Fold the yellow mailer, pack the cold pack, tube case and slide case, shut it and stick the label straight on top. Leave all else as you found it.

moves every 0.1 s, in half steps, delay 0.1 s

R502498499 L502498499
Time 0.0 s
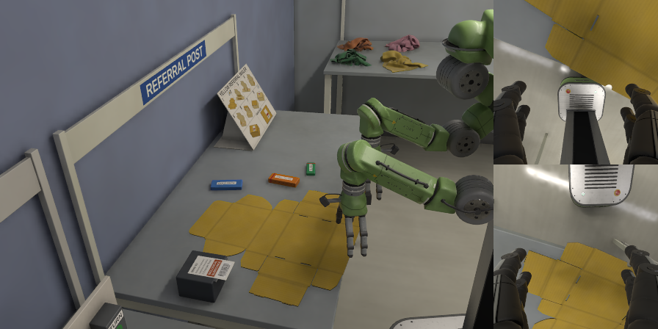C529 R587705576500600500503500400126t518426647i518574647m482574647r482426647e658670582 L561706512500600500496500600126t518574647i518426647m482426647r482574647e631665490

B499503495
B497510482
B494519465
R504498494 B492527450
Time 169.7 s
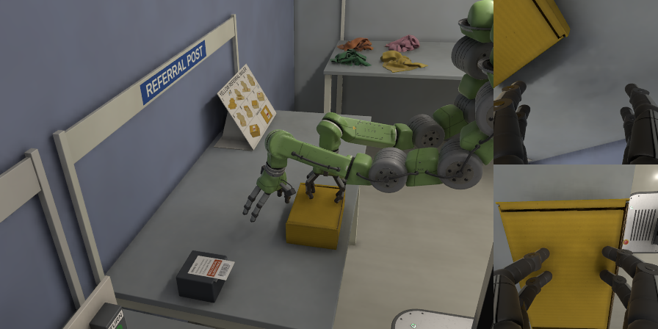C529 R553716580494600502596506473068t518458646i518542646m482542646r482458647e633665586 L503710560482596519423499436126t518574647i518426647m482426647r482574647e586657517

hold
hold
hold
R500470500 L510482509495510491500t500497500i500503500m500503500r500497500
R500442500500500506500t500503500i500497500m500497500r500503500 L522458520488522485500t500495500i500505500m500505500r500495500
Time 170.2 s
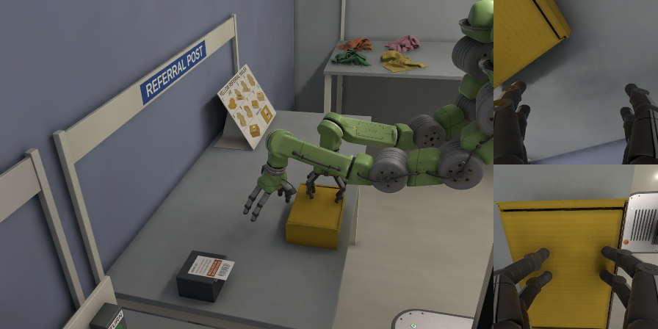C529 R553715580494600502596506473068t518458646i518542646m482542646r482458647e633665586 L504709560483597519423499437126t518574647i518426647m482426647r482574647e585655518

R497446497504504530500t500508500i500492500m500492500r500508500 L535430532485532480500
R489464491507508557500t500512500i500488500m500488500r500512500 L549410544484538478500t500497499i500504499m500503499r500496499
R476478485509512569500t500512500i500488500m500488500r500512500e589548499 L559402554487536481500t500497500i500504500m500503500r500496500
R461486478512514570500t500512500i500488500m500488500r500512500e573544498 L565406558488534485500t500497500i500505500m500504500r500496500
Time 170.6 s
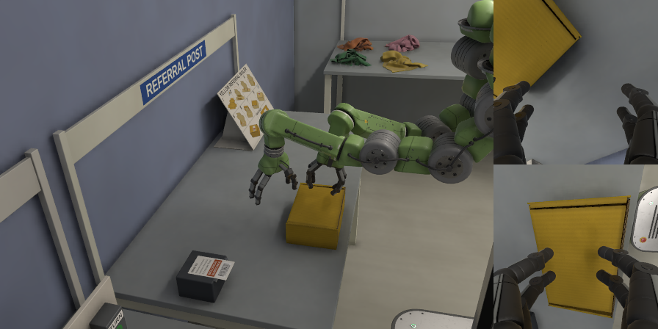C529 R551706580472596505591528470054t518466646i518535646m482535646r482465647e642668586 L511696566499599512411504454121t518568647i518432647m482432647r482568647e580644524

R438492468515518569500t500501500i500499500m500499500r500502500e534528499 L566414562490532489500t500497500i500505500m500504500r500495500e508418546
R420496460518522566500t500508498i500488497m500488497r500512497e513514495 L567422566494528496500t500497500i500505500m500504500e519438542
R406492448519522555500t500502500i500498500m500498500r500502500e499504490 L571430571501526502500t500497500i500504500m500504500r500496500e533470535
R401494441520520540500t500504501i500496501m500496501r500504501 L570440567505524509500t500497500m500504500r500496500
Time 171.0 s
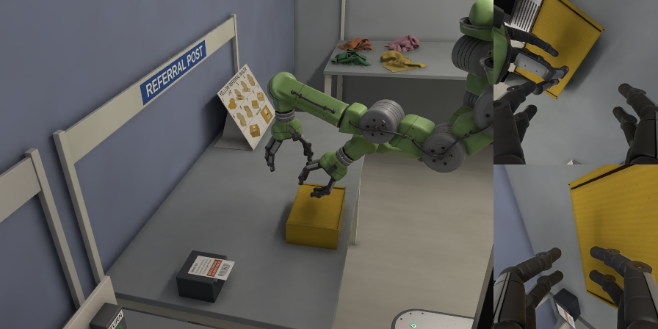C529 R534703573429566525557575466030t518477646i518523645m482523645r482477645e649674583 L527675581507600504403508478109t518564647i518439647m482437647r482562647e585627535

R396492437521516524500t500503499i500495499m500495499r500506499 L556452552512518515500t500497500i500505500m500504500r500496500
R399494435522512514500t500516494i500477491m500477491r500523491 L540468535514514516500t500497500i500504500m500504500r500496500
R422500447517510507500t500503499i500496499m500496499r500504499 L522486516510508509500t500497500i500504500m500504500r500496500
R448504461514506504500t500496503i500506503m500506503r500493503 Lt500497500i500504500m500504500r500496500
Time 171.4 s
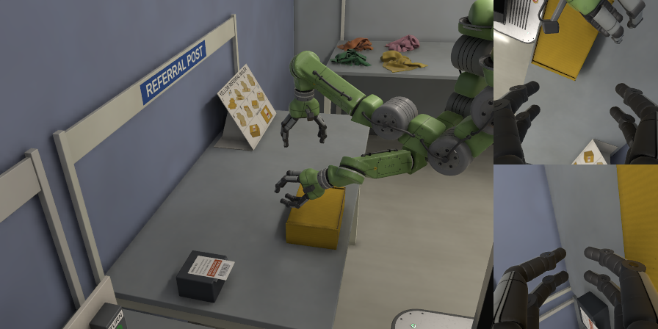C529 R512701561423548542540588473007t518487643i518510642m482510642r482491642e627668569 L537667592498599511400499491099t518560647i518445647m482442647r482557647e593630536

R474504481m500512505 Lt500496500i500504500m500504500r500496500
Re489516491 Lt500496500i500504500m500504500r500496500
R503498501500500500500 Lt500496500i500504500m500504500r500495500
Lt500497500i500505500m500504500r500495500
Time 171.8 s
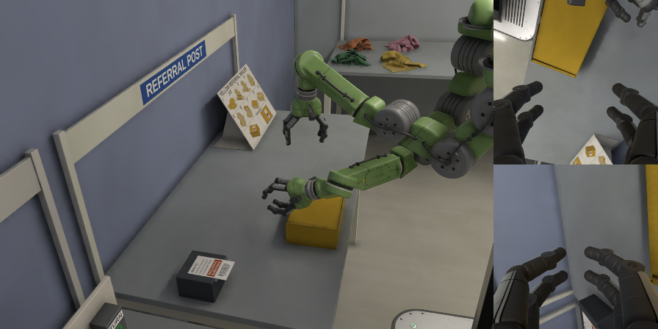C529 R507702557424546546539589477024t518480647i518520646m482520646r482480647e623666565 L537666592498599512400499491090t518555647i518449647m482447647r482553647e593630536

Re498514501 Lt500497500i500505500m500504500r500495500e496498501
Lt500496500i500505500m500504500r500495500
Lt500496500i500505500m500504500r500495500
Lt500496500i500505500m500504500r500495500
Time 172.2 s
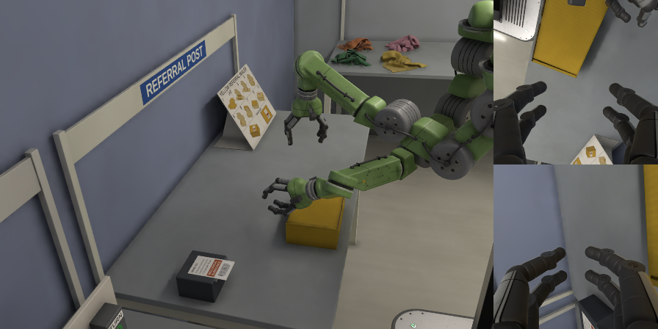C529 R507702557424546546539589477025t518480647i518520647m482521646r482479647e623669566 L538667592498599512400499491081t518551647i518454647m482451647r482547647e593630536

Lt500496500i500505500m500504500r500495500
L504500501t500496500i500505500m500505500r500495500
L503500501t500496500i500505500m500505500r500495500
Lt500496500i500505500m500505500r500495500
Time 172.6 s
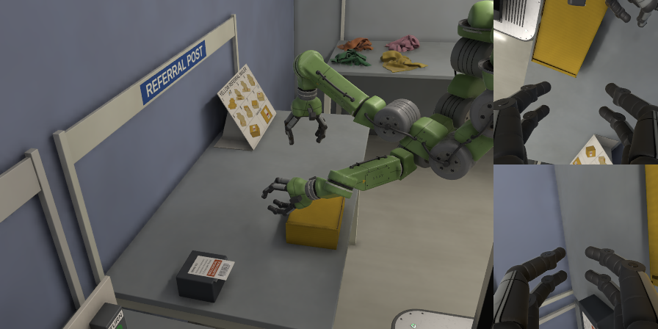C529 R507702557424546546539589477025t518479647i518520647m482521646r482479647e623668565 L537667592498599512400499491069t518546647i518460647m482456647r482541647e593630536

Lt500496500i500505500m500505500r500495500
Lt500496500i500505500m500505500r500495500
Lt500495500i500505500m500505500r500495500
Lt500495500i500505500m500505500r500495500
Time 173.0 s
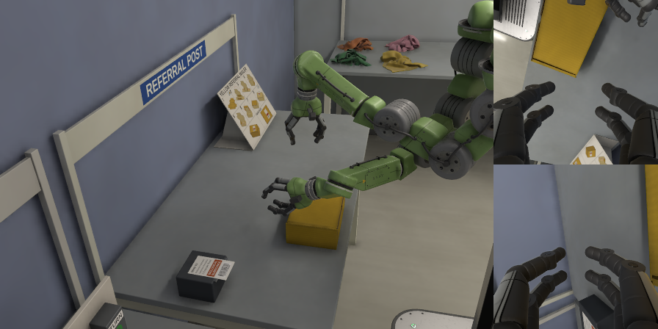C529 R507702557424546546539589477025t518479647i518520647m482521646r482479647e623668565 L537667592498599512400499491058t518541647i518466647m482462647r482535647e593630536

Lt500495500i500505500m500505500r500495500
Lt500495500i500505500m500505500r500495500 B504506507
Lt500495500i500506500m500505500r500495500 B511517522
L498500494t500495500i500506500m500505500r500495500 B518531538
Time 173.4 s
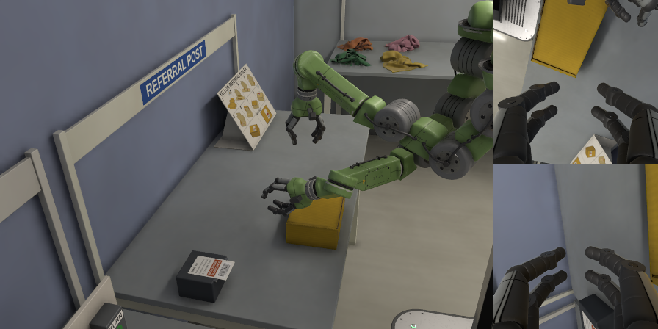C529 R506702554423545545539589477025t518479647i518520647m482521646r482479647e619668562 L536666590497599511401498490046t518534647i518472647m482468647r482529647e590630532

Lt500494500i500506500m500506500r500495500 B523541549
Lt500494500i500506500m500506500r500495500 B526545555
Lt500494500i500506500m500506500r500495500 B526543553
Lt500494500i500506500m500506500r500495500 B521536544
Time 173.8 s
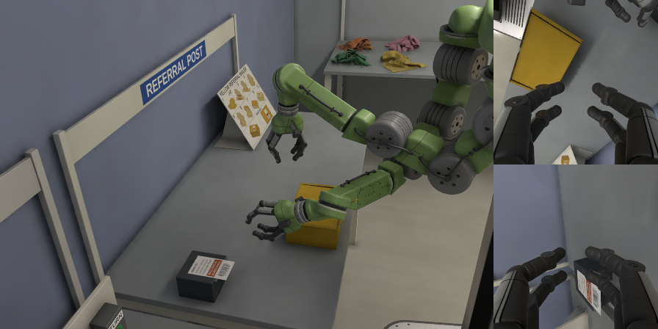C529 R489703513417546533543589484025t518479647i518520647m482521646r482479647e600668538 L513667552496599511403499475032t518527647i518479647m482474647r482524647e577630503

Lt500494500i500506500m500506500r500495500 B514524529
Lt500494500i500506500m500506500r500495500 B505509512
Lt500494500i500506500m500506500r500495500
Lt500494500i500505500m500506500r500494500
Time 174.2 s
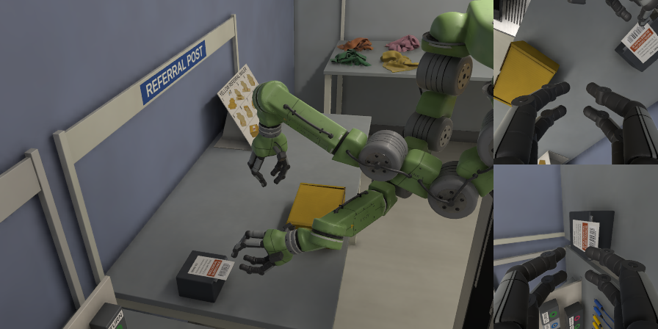C529 R485702492415546527544589487025t518479647i518520647m482521646r482479647e596669530 L506667534495599512405499468017t518519647i518486647m482481647r482518647e574630494

Lt500494500m500506500r500494500
Lt500494500m500506500r500494500
Lt500497498i500505498m500505498r500496498
Lt500489495i500516493m500517493r500484493
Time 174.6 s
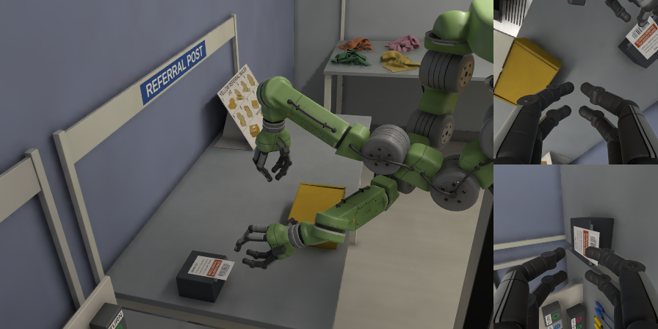C529 R486702495415546527544589486025t518479647i518520647m482521646r482479647e596668529 L507667536495599511405499468006t518512647i518490647m482488647r482511647e574630494

Lt500496499i500505498m500506498r500494498
Lt500491497i500511495m500512495r500488495
Lt500497500i500503499m500504499r500496499
L503500503t500502502i500495502m500497502r500504502
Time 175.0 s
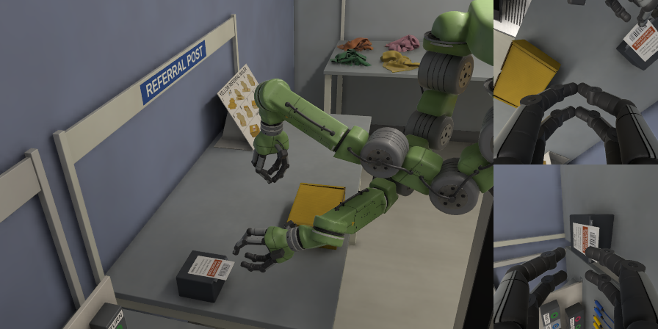C529 R485702494415545527543589487025t518479647i518520647m482521646r482479647e596668529 L507667535495599511405499468000t518507645i518496645m482494645r482506645e574630494

R500510500e497508499 L499510498t500502501e496510501
R499526498e497526499 L499526496e496526499
R502540499e497540499 L501538497e498540501
R502540499e497542499 L503540501e498542501
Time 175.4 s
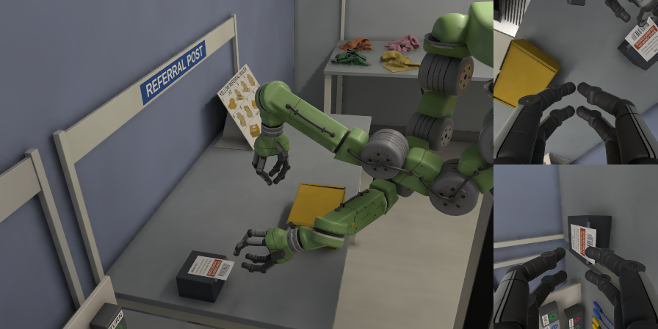C529 R485706494415546527544589487025t518479647i518520647m482521646r482479647e596673529 L506671535495599511405499468002t518509646i518491647m482491647r482509647e574635494

R503532501e497536499 L505534502e498536501
R503518501e497522499 L504520501e498522501
hold
hold
